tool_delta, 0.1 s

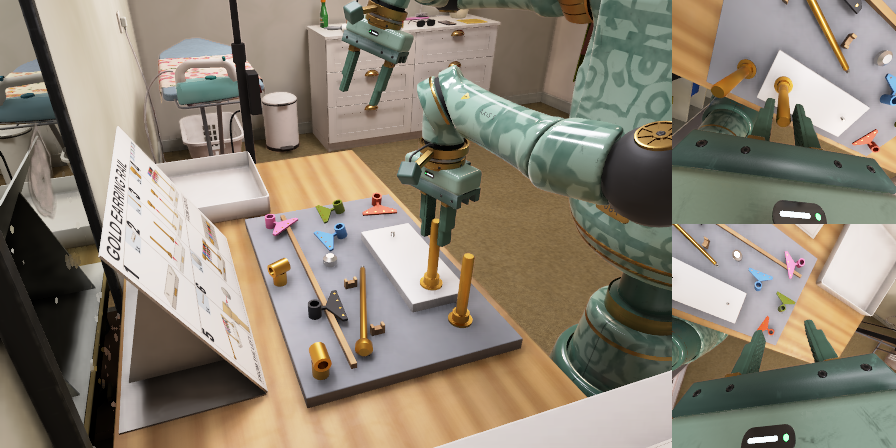R 39 257 909, -31 95 1, -82 -27 51, 55. L 146 410 661, 0 100 1, -57 -1 82, 26. Base. Camera 1387, -1 51 86, 100 2 0

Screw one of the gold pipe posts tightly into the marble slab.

R500500500 L501499499500499446500 B500500500
